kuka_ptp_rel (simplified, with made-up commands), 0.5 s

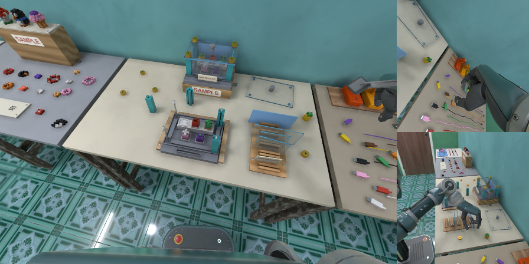R joints 107 94 -95 125 52 -87 36, 423 -461 212, -8 -42 -91, 96 -27 4, 22, tips 15 21 124, 15 73 125, 6 44 74, -10 40 66, -22 39 60. Torso joints 613. Base. Head 2 57. Camera 121 -3 541, 55 2 -84, 4 -100 0

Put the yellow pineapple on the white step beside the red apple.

PTP_REL {A1 -6.16, A2 -9.48, A3 -3.91, A4 -6.30, A5 -4.55, A6 1.18, A7 25.40}
